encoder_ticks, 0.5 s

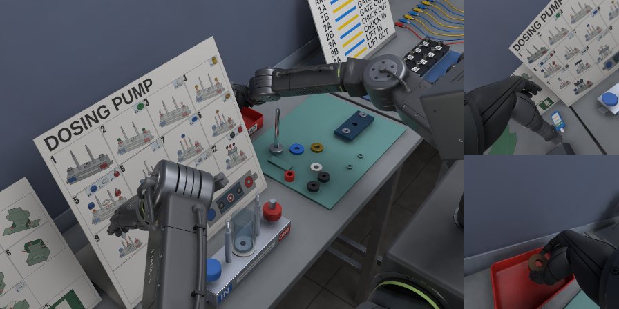R joints 94 28 -121 51 71 -41 103, 759 -295 68, 35 27 -90, 62 -78 0, 20, tips 12 16 105, 12 62 105, 6 37 53, -9 36 47, -18 35 42. L joints 161 69 -133 124 94 -74 51, 438 278 302, 0 0 -100, -100 0 0, 81, tips 13 10 103, 18 -89 104, 3 -90 105, -11 -90 102, -24 -88 86. Torso joints 693. Base. Camera -7 587 934, 50 -56 -66, -76 -65 -2
3123,2368,667,2627,2851,1580,3221,20,12,16,105,12,62,105,6,37,53,-9,36,47,-18,35,42,3883,2831,530,3464,3114,1202,2624,81,13,10,103,18,-89,104,3,-90,105,-11,-90,102,-24,-88,86,693,0,0,2048

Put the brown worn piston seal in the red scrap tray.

3049,2334,678,2554,2832,1626,3224,5,13,29,103,14,48,103,6,37,53,-9,36,46,-18,35,42,3883,2831,531,3464,3114,1202,2624,81,13,10,103,18,-89,104,3,-90,105,-11,-90,102,-24,-88,86,693,0,0,2048
